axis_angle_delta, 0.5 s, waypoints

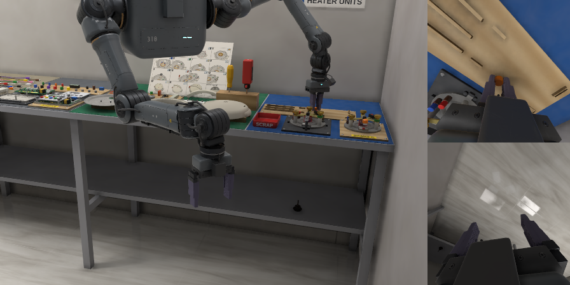R 587 -120 -2, 0 0 -100, 0 -100 0, 94. L 106 691 37, 0 0 -100, 26 96 -1, 19. Base. Camera 1499 -656 531, -81 48 -34, 50 86 2

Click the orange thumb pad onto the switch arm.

right position: 0.0 0.1 0.0
left position: 5.2 -6.2 5.4; rotation: 0.12 0.05 -0.99 0.5; gripper: 1.0
base: 0.0 0.0 0.0
